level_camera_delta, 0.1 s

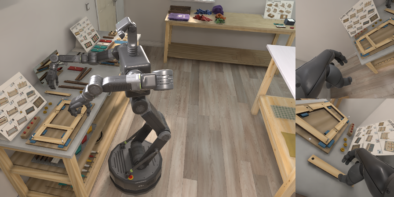R -740 1032 1468, 0 100 0, -19 0 -98, 38, tips 15 21 124, 23 73 125, 6 73 125, -10 40 66, -21 39 60. L -328 758 835, 0 100 1, 100 0 -7, 46, tips 15 -16 124, 24 -77 125, 6 -77 125, -10 -40 66, -22 -39 60. Base. Camera 1119, 1 62 79, 100 -1 0

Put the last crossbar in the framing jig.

R500504500500501500501t500499500i500500500m500500500r500500500l500500499 L500500500500500500501t500500500i500501500m500500500r500500500l500500499 B500500500
